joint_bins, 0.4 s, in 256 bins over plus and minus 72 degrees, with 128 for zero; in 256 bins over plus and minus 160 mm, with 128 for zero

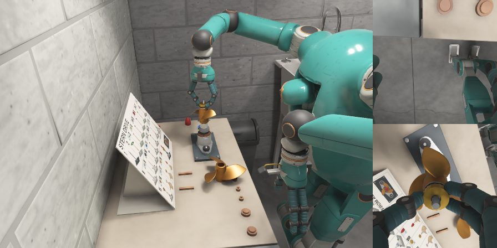R joints 102 63 -79 108 101 -85 -91, 443 -156 1003, 1 0 -100, -93 37 -1, 22, tips 0 -20 145, 12 19 146, -12 19 146. L joints 54 97 -52 143 -94 75 -27, 277 308 907, 0 0 -100, 0 -100 0, 126, tips 0 75 145, 12 -74 147, -12 -74 147. Torso joints 472. Base. Camera 535 842 1453, -2 -88 -47, -100 5 -5

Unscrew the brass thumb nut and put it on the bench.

126 128 132 128 127 126 42 15 128 127 128 128 129 129 128 129 128 128 129 129 128 129 128 128 255 128 128 128 128 128 128 128 128 128 127 128 128 128
